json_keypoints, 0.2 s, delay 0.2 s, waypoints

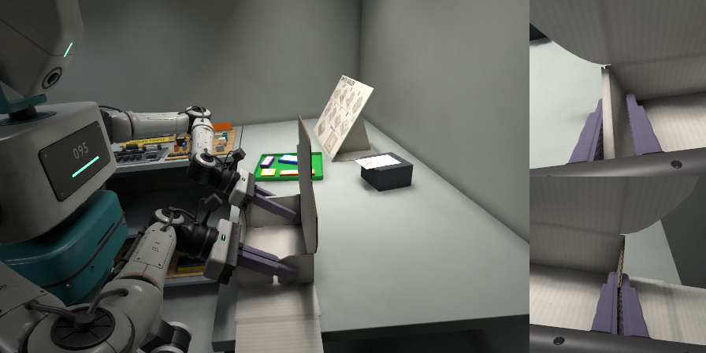R 529 -88 35, 88 -2 -48, -2 -100 0, 3. L 549 139 35, 82 -4 -57, -3 -100 2, 25. Base. Camera 509 -562 467, -2 91 -42, 100 -2 -10
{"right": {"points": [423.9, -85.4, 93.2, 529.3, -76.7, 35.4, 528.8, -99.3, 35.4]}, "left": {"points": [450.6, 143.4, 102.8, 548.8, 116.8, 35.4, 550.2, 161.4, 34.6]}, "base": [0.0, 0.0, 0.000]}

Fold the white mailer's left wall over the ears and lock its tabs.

{"right": {"points": [424.4, -87.9, 92.0, 529.3, -79.7, 33.4, 529.0, -99.9, 33.5]}, "left": {"points": [452.6, 145.9, 101.1, 550.8, 125.1, 32.6, 551.3, 164.3, 32.7]}, "base": [0.0, 0.1, 0.000]}
